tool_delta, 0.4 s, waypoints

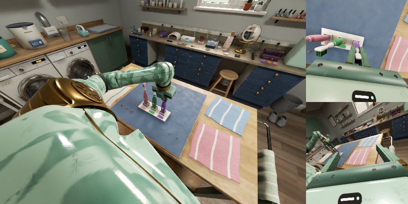R 421 354 -152, 7 4 100, 97 23 -8, 110. L 67 427 400, 14 96 22, 83 1 -56, 12. Base. Camera 601, 0 75 66, 100 0 0

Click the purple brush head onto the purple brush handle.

R500500502500500500500 L501500499500498500516 B500500500
